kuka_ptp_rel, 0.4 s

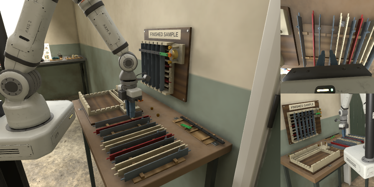R joints -6 22 129 1 30 -30, 457 45 88, 0 1 -100, 58 -81 -1, 15. Torso joints 518. Base. Camera 493 -622 423, 1 94 -34, 100 -2 -3

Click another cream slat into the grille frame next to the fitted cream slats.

PTP_REL {A1 5.44, A2 5.12, A3 -0.86, A4 0.39, A5 -4.19, A6 1.91}
